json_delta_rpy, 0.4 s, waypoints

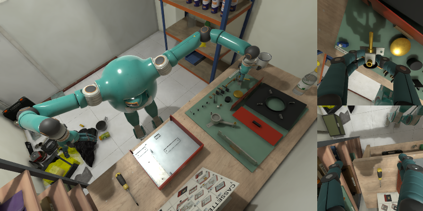R 356 -368 216, 0 -1 -100, -18 98 -1, 126, tips 0 -75 146, 12 74 147, -12 74 147. L 323 682 91, -10 11 -99, 67 -72 -14, 20, tips 0 19 145, 12 -18 146, -12 -17 146. Base. Camera 819 -34 972, -54 13 -83, 42 90 -13

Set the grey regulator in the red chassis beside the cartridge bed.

{"right": {"position": {"x": 0.2, "y": -0.1, "z": -0.1}}, "left": {"position": {"x": 24.6, "y": -149.6, "z": 34.5}, "rotation": {"roll": 0.2, "pitch": 0.2, "yaw": 28.6}, "grip": 0.04, "thumb": {"thumb_x": 0.0, "thumb_y": -24.5, "thumb_z": -11.6}, "index": {"index_x": 0.0, "index_y": 18.9, "index_z": -7.7}, "middle": {"middle_x": 0.0, "middle_y": 20.1, "middle_z": -8.7}}, "base": {"forward": 0.1, "left": 0.0, "turn_left": 0.0}}
